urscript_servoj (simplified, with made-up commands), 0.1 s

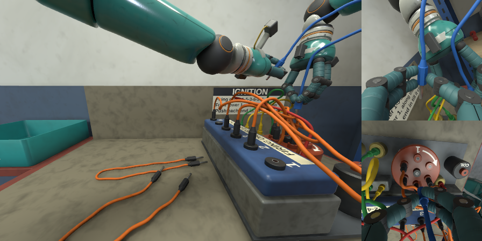R joints 112 74 -101 68 -54 91 8, 519 -365 1052, -14 21 -97, -99 -10 12, 2, tips 0 -11 144, 12 8 146, -12 10 146. L joints 111 17 -93 71 128 17 32, 559 -311 1140, 39 -92 -1, -75 -32 -58, 10, tips 0 14 145, 12 -12 147, -12 -12 147. Torso joints 468. Base. Head -4 13. Camera 201 -7 1070, 97 -7 -23, -7 -100 0
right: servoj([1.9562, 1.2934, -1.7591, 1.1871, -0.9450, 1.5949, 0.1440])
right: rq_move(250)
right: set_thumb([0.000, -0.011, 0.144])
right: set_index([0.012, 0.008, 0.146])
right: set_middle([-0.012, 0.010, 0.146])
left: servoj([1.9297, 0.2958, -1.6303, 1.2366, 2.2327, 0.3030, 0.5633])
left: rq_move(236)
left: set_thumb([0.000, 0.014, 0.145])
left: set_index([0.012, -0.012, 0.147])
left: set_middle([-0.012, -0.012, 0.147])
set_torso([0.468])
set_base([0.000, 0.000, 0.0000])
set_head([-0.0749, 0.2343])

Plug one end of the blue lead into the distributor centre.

right: servoj([1.9200, 1.2833, -1.8031, 1.2117, -0.9316, 1.5171, 0.1296])
right: rq_move(255)
right: set_thumb([0.000, 0.010, 0.133])
right: set_index([0.012, -0.009, 0.137])
right: set_middle([-0.012, -0.009, 0.138])
left: servoj([1.9265, 0.2950, -1.6286, 1.2352, 2.2287, 0.3020, 0.5649])
left: rq_move(255)
left: set_thumb([0.000, 0.001, 0.139])
left: set_index([0.012, -0.002, 0.142])
left: set_middle([-0.012, -0.001, 0.142])
set_base([0.000, 0.000, 0.0001])
